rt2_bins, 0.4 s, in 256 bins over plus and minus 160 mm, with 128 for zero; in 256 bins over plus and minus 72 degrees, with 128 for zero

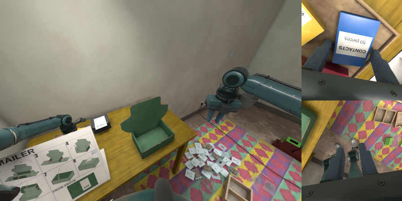R 474 -248 1074, 0 0 -100, -10 -100 0, 26. L 443 502 810, -2 -7 -100, -51 -86 6, 69. Base. Camera 117 9 1419, 81 8 -58, 10 -100 0

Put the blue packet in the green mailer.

0 128 128 128 128 128 128 195 128 128 128 128 128 128 101 128 128 128
